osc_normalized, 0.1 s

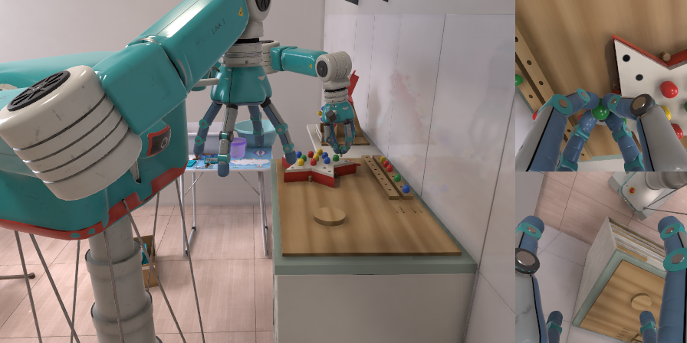R 393 -145 247, 0 0 -100, 1 100 0, 126, tips 0 -73 123, 72 0 123, 0 72 123, -72 0 123. L 471 373 100, 14 0 -99, -72 -69 -10, 12, tips 0 11 123, 12 0 123, 0 -14 123, -13 0 123. Base. Camera 603 -685 436, -31 88 -36, 95 32 -2

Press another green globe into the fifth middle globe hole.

[0.000, 0.000, 0.000, 0.000, 0.000, 0.000, -1.00, 0.000, 0.000, 0.000, 0.000, 0.000, 0.000, 0.000, 0.000, 0.000, 0.000, 0.000, 0.000, -0.065, -0.018, -0.012, 0.003, -0.004, -0.020, 1.00, 0.000, 0.000, 0.000, 0.008, 0.000, 0.008, 0.003, -0.006, 0.002, -0.006, 0.000, 0.003, 0.000, 0.000, 0.000]
